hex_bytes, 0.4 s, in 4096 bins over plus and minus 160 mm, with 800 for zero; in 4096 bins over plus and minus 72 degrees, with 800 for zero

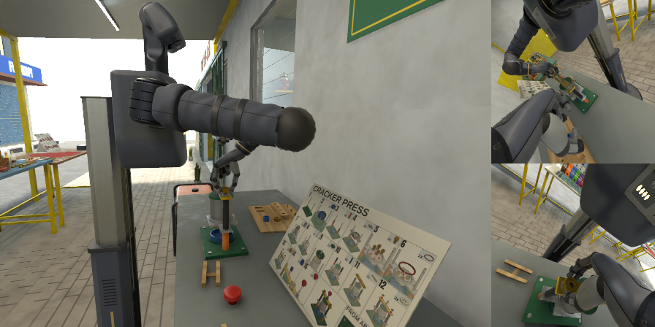R -65 230 822, 0 100 -1, -100 0 2, 24, tips 16 27 124, 25 65 125, 6 65 125, -10 43 56, -22 42 51. L -111 135 1207, 0 100 0, 10 0 99, 20, tips 16 -22 107, 17 -72 108, 6 -43 74, -10 -40 66, -21 -39 60. Base. Camera 466, 0 17 98, 100 -1 0

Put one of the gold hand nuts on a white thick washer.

8067F68008067FCC4BE88800800800800800800800800800800800800800800800800800800800800800CB3800800800800800800800800800800800800800800800800800800
